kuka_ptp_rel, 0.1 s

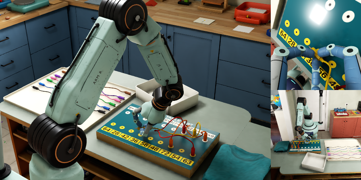R joints 13 27 117 45 46 36, 393 22 864, -2 49 -87, 5 -87 -49, 10, tips 0 -12 130, 13 6 131, -12 7 130. Torso joints 248. Base. Camera -538 -620 1669, 71 51 -49, 57 -82 -2

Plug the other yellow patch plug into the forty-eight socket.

PTP_REL {A1 0.07, A2 -0.18, A3 -0.02, A4 -0.16, A5 0.17, A6 0.15}
GRIP(0.0)
SET_thumb({thumb_x 0.0, thumb_y -0.6, thumb_z 0.9})
